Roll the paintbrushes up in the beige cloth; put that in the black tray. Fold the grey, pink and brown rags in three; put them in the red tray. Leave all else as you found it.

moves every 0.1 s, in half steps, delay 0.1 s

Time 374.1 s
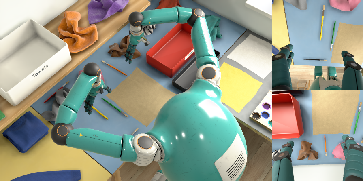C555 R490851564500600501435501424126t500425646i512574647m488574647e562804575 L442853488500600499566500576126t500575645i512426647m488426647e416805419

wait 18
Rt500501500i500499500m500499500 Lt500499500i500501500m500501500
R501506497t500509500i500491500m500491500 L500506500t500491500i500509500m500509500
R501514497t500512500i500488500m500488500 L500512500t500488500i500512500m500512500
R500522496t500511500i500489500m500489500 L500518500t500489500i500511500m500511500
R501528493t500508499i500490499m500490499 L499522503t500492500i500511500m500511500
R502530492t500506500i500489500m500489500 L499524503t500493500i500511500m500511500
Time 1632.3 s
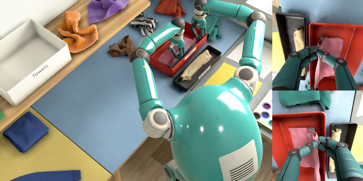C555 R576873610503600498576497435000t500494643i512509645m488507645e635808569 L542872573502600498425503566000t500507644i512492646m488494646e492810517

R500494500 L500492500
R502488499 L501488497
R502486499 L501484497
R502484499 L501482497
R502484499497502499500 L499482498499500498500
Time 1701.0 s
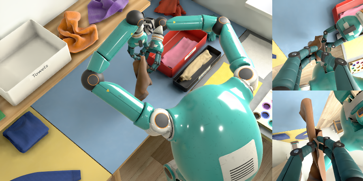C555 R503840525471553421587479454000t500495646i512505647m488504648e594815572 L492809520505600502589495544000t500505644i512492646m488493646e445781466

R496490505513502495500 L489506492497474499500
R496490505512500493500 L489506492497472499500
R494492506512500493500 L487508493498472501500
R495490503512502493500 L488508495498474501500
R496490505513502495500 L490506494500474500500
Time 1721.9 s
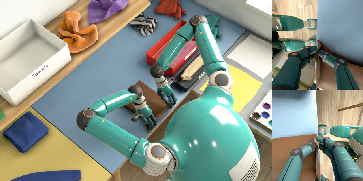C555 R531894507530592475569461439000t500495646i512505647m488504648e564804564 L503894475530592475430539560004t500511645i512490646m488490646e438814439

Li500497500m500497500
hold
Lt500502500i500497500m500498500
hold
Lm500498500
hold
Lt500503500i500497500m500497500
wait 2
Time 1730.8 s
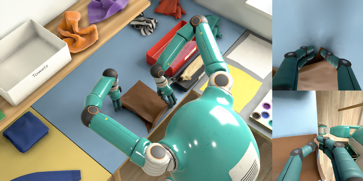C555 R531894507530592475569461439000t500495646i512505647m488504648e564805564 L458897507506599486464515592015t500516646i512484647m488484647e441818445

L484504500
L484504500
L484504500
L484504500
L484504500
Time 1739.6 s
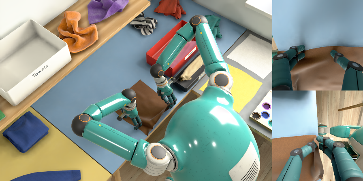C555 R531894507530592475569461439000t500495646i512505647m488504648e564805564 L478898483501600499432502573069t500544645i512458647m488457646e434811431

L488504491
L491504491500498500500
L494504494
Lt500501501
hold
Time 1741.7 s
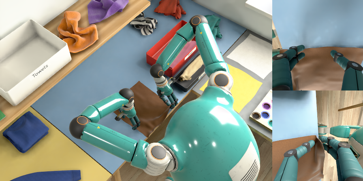C555 R531894507530592475569461439019t500481645i512517647m488517647e564805564 L477893481501600499431502572070t500544646i512457647m488457647e433808427

hold
hold
hold
hold
R500488500501500502500 L497492506
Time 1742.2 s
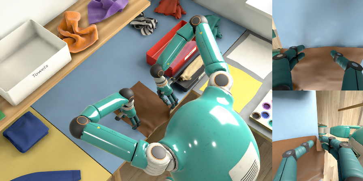C555 R531894507530592475569461439020t500481645i512518647m488518647e564805564 L477893481501600499431502572070t500544646i512457647m488457647e433808427

R500476500505500504500i500501500m500501500 L492484514t500496500i500503500m500503500
R497464504507500508500 L488478520t500497500
R492460507508500510500t500499500i500502500m500501500 L487474523t500492500i500509500m500509500
R484464513508502510500m500501500 L486476524t500495500i500505500m500505500
R477476520508502510500t500498500i500502500m500502500 L486482521t500495500i500505500m500505500
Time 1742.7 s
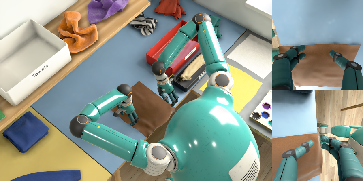C555 R530886508524595480571469437022t500480645i512519647m488519647e569799563 L474888486501600499431502572059t500539646i512462647m488462647e434806428

R469488526508502510500 L487490518t500495500i500505500m500505500
R463494532509504509500t500498500i500502500m500502500 L488494516t500495500i500505500m500505500
R459498534509506509500 L488494516t500495500i500505500m500505500
R459498534509504509500t500498500i500502500m500502500e494490497 L490494515t500496499i500503499
R459500534509504509500i500501500m500501500 L490494515t500493498i500506499m500506499
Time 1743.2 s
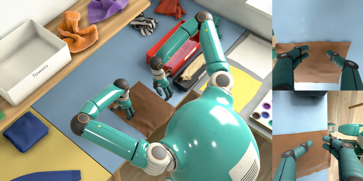C555 R520883516515598486571480433027t500478645i512521647m488521647e568797563 L471886491501600499431502572045t500532646i512469647m488469647e434806430

R459498534510504510500t500498500i500502500m500502500 L489494513501502502500t500499500i500501500m500501500
R459498534508504511500i500501500m500501500 L487494514t500496500i500503500m500503500
R459498534508504510500t500498500i500502500m500502500 L488496516t500499501i500502500m500503500
R461500533509504509500t500499500i500501500m500501500 L490496515t500498500i500502500m500502500
R463500532509504509500t500499500i500501500m500501500 L489496513t500495499i500505499m500505499
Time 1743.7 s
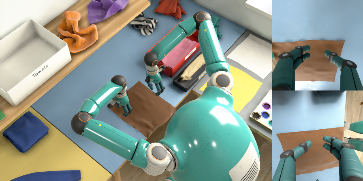C555 R509883526506600494570491429031t500475645i512524647m488524647e566797562 L467884495501600499431501573036t500527645i512473646m488473647e435806431

R469498526507504508500 L491496512t500499500i500501500m500501500
R477498520506504506500 L493496508t500495499i500503499m500504499
R488500511 Lt500502501i500500501m500500501e505490504
hold
hold
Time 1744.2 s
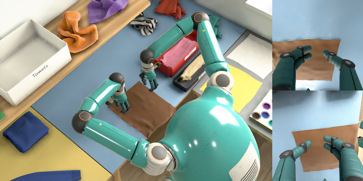C555 R503883531501600499568498427032t500475645i512524647m488524647e565797562 L466883497501600499431501573031t500524645i512475646m488476646e436804432

Lt500501500
L500500500
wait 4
R500510500500498500500 L502508499
R500520500 L502518499
R501530502500498500500 L504528498499498498500
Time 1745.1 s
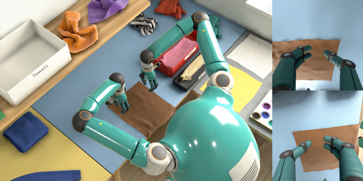C555 R503884531501600499569498427032t500475645i512524647m488524647e564798562 L466884497501600499431501573033t500526646i512475647m488475647e435806432

R499536503500496500500e492512502 L504536498
R499540503e489512501 L504540498500498500500
R498536501501498502500 L502538499
R500528500 L500530500
R502522499 L500524500
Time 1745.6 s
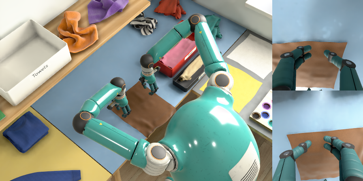C555 R503893532501600499570499429032t500475645i512524647m488524647e561802562 L467894496501600499430502572033t500526646i512475647m488475647e435811434

R500512500 L500512500
hold
hold
hold
L500502500
R500502500
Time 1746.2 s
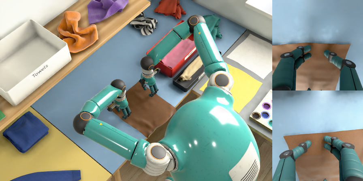C555 R503896532501600499570499429032t500475645i512524647m488524647e561803563 L467896496501600499430502572033t500526646i512475647m488475647e435812434

R500504500 L500506500
R502508499 L500508500
R502508499 L499508498
R500508500 L500508500
R500508500 L500508500
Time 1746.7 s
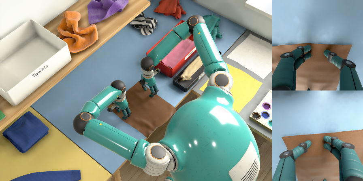C555 R503897532501600499570499429032t500475645i512524647m488524647e561804563 L467898496501600499430502572033t500526645i512475647m488475647e435813434

R500500500 L500500500
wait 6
R500502500 L500502500
R500504500 L500506500
L500508500
R500506500 Lm500500499
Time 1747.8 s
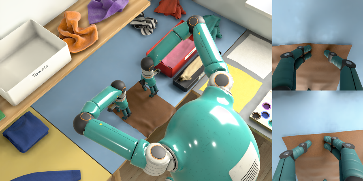C555 R503897532500600499570499429032t500475645i512524647m488524647e561804563 L467898496501600499430502572033t500526645i512475647m488476646e435813434

Rt500499501
Ri500501500
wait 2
Rt500502500i500498500m500498500 Lt500498499i500502499m500501500
Rt500506499i500496499m500495499 L500506500t500494498i500505499m500504499
Rt500509497i500493498m500492498 L500506500499500498500t500490497i500508498m500507498
R500504500498500496500t500511497i500492498m500491498 Lt500490498
Rt500509497i500493498m500493498 L500506500i500506499m500505499
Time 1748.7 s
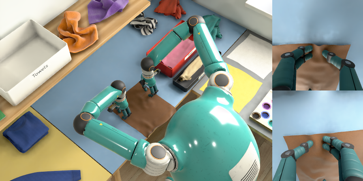C555 R503898532501600499570499429018t500483643i512519645m488518645e560804563 L467898496502600498430502572019t500517643i512481645m488481645e435813434

R500504500i500494500m500495499 Lt500495499i500505500m500504500
Rt500504499m500496499 Lt500496499i500505500m500505500
Rt500502500 L500506500i500505500
R499504503t500502501i500497500m500497500 Lt500497500i500504500m500504500
R499506503t500500501i500498500m500499501 L498506501t500497500i500503500
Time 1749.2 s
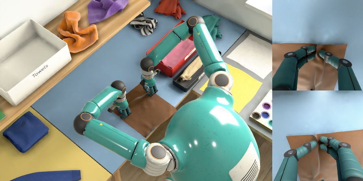C555 R503898532502600499570498429006t500489642i512513645m488512644e560804563 L467898496502600498430502572007t500512642i512487644m488487644e435813434

Rt500502500i500497500m500498500 L498508501499500498500t500497500i500503500m500503500
Rt500501500i500498500m500499500 Li500503500
R498506501497500499500t500502500i500498500m500498500 Lt500497500i500503500m500503500
hold
R499504503500500500500t500503500i500497500m500497500 L497506499t500497500i500503500m500503500
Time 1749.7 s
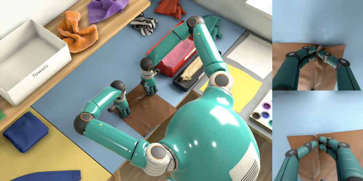C555 R503898532502600498570497429003t500491642i512511644m488510644e560805563 L467898496502600498430503572001t500508642i512490644m488490644e435814435

Rt500504499i500496499m500496499 Li500503500
Lt500497499i500504500m500503499
Rt500504498i500495499m500496499 Lt500496499m500504499
R500506500499500498500 Li500504499
Rm500496499 L497508499497500499500
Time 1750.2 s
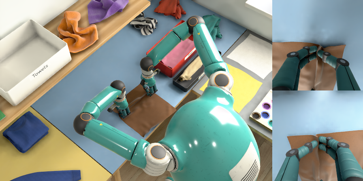C555 R503898532502600498570497429001t500491643i512510644m488509645e560805563 L467898496502600498430503572000t500508643i512491644m488491645e435814434

R499506503 Lt500495498i500504499m500504499
hold
L499508498
R499504503 Li500505499
hold
Rt500505499m500496499
R498506501
L497506499m500504499
Rt500505498i500495499m500495499
R501506502
Lt500495498
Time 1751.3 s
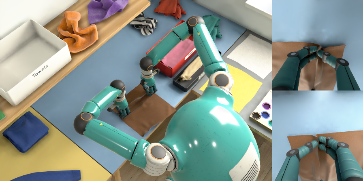C555 R503898532502600497570496429001t500491643i512510645m488509645e560805563 L467898496503600497430504572000t500508643i512492645m488491645e435814435

Rt500506498i500494498
Rm500494498 Lm500505498
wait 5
R500502500 L499502498
R500498500 L499498498
R500492500t500506498 L500492500
R500484500500502500500 L500484500m500504499
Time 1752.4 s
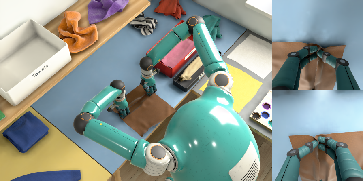C555 R503897532503600497570496429000t500492643i512508645m488508645e560804563 L467898496503600497430504572000t500508643i512492645m488492645e435813434

R500480500m500495498 L500480500i500505498
R500482500i500495499m500495498 L500482500500498500500t500494498
R500482500t500506497 L502482499
R502482499 L502482499
R501482497m500494498 L502482499m500505498
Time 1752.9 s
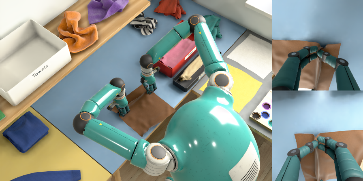C555 R503892532502600497570497429000t500493643i512507645m488507645e562802563 L467893496503600497430504571000t500507643i512492645m488492645e435811434

R501482497 L501484497
R500486500 L500486500
R500490500 L500490500
Ri500495498 L500494500i500506498
hold
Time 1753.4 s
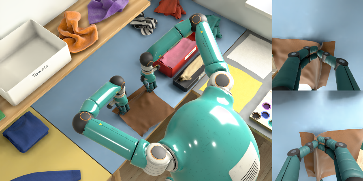C555 R503889531502600497570497429000t500493643i512507645m488507645e563801562 L467889496503600497430504571000t500507643i512492645m488492645e435809433

hold
hold
R500492500 L502492499
R500482500500498500500 L502484499
R502470499 L504472498
R501464497 L504464495500498500500
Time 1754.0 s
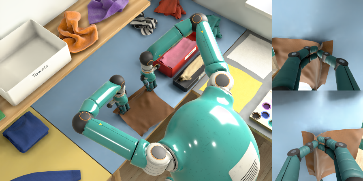C555 R503886531502600498570497429000t500493643i512507645m488507645e564799562 L467887496503600497430504571000t500507643i512492645m488492645e435807432

R502462499499498498500 L503460496
R502460499e509480495 L504460498500498500500
R502460499500498500500e508478493 L504460498500498500500
R499460498e509480495 L503460496
R499462498500498500500e507486496 L503462496500498500500
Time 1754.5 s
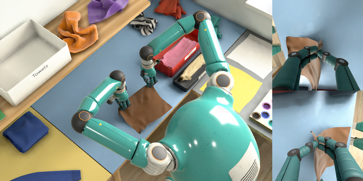C555 R503875531503600497571496430000t500493643i512507645m488507645e567794561 L468876495503600498428503570000t500507643i512492645m488492645e436801430

R496462502500498500500e506484494 L500460500
R495462503499498498500 L496462502500498500500
R491460505500498500500 L495462503
R489460506500498500500 L493460504500498500500
R492462507500498500500 L493462504
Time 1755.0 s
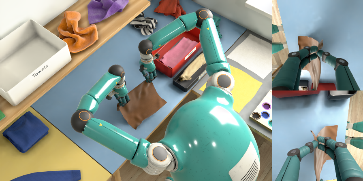C555 R502864532503600497573496431000t500493643i512507645m488507645e568790560 L468865495503600498427503569000t500507643i512492645m488492645e436797428

R492464507500498500500 L493462504500498500500e507478496
R489462506500498500500 L493462504
R489460506500498500500 L493462504500498500500
R490462508500498500500 L493462504500498500500
R485466510500498500500 L488466507500498500500
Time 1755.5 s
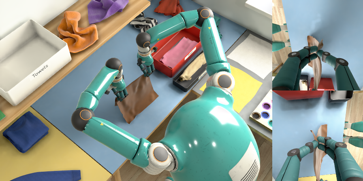C555 R499854533503600497574496433000t500493643i512507645m488507645e568787558 L466855496503600498426504567000t500507643i512492645m488492645e438792428

R483472514500498500500 L486470512500498500500
R478478519 L482476517
R475480521500498500500 L477480520500498500500
R473482522 L475482521
R473482522e482492492 L477482520
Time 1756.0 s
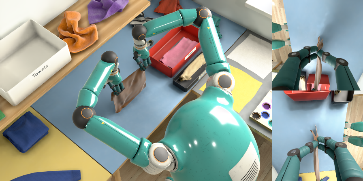C555 R493847539503600497575496434000t500493643i512507645m488507645e564786557 L460847501503600498425504566000t500507643i512492645m488492645e440790430

R478486519500498500500 L482486517
R484490513 L486490512501498502500
R492496507 L492496507
hold
hold
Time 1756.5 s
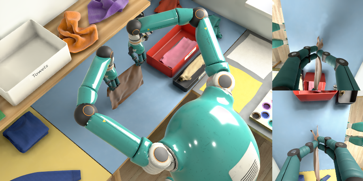C555 R490844542503600497576496435000t500493643i512507645m488507645e561786556 L457845503503600498424503565000t500507643i512492645m488492645e441790431

hold
hold
hold
hold
hold
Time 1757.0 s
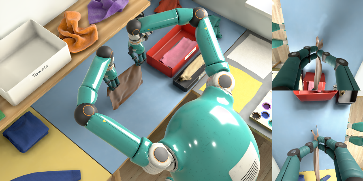C555 R490844542503600497576496435000t500493643i512507645m488507645e561786556 L457845503502600498424503565000t500507643i512492645m488492645e441790431

hold
hold
hold
hold
hold
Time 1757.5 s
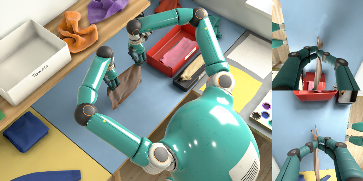C555 R490844542503600497576496435000t500493643i512507645m488507645e561786556 L457845503502600498424503565000t500507643i512492645m488492645e441790431

hold
hold
hold
hold
hold
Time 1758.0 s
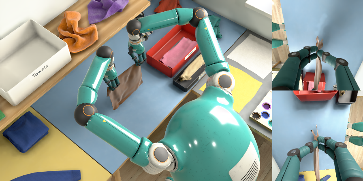C555 R490844542503600497576496435000t500493643i512507645m488507645e561786556 L457845503502600498424503565000t500507643i512492645m488492645e441790431

hold
hold
hold
hold
hold
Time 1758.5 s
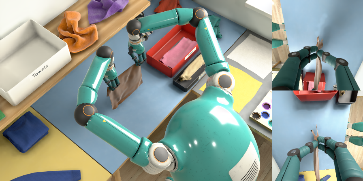C555 R490844542503600497576496435000t500493643i512507645m488507645e561786556 L457845503502600498424503565000t500507643i512492645m488492645e441790431

R501504502 L500506500
R499510503 L500512500
R498516501503500501500 L500522500499500498500
R498520501 L500528500
R502522499 L505528497
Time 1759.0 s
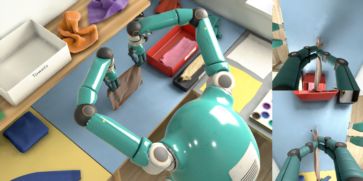C555 R489847542503600498576497435000t500493643i512507645m488507645e561787556 L457849503503600498424504565000t500507643i512492645m488492645e440792432

R506522494 L508524493
R512520489 L510522490
R516520487 L514520488
R516522487 L516520487
R516522487 L516520487
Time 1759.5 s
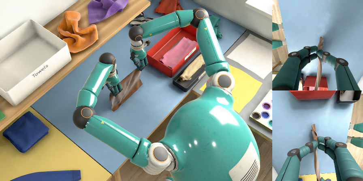C555 R492853539502600498576497435000t500493643i512507645m488507645e563788558 L460855501503600498424504565000t500507643i512492645m488492645e438794430

R517520486 L516520487
R517520486 L516520487
R516520487 L516520487
R516520487 L516520487
R516522487 L516520487
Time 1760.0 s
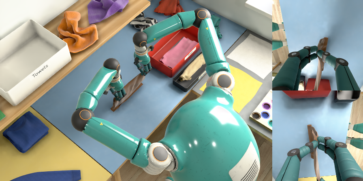C555 R497859536502600498576497435000t500493643i512507645m488507645e565790559 L464860497503600498424504565000t500507643i512492645m488492645e437796429

R517522486 L516520487e499496494
R517520486 L516520487e499496494
R516520487 L516518487e497502495
R516522487e504498500 L515520485
R516522487 L515520485
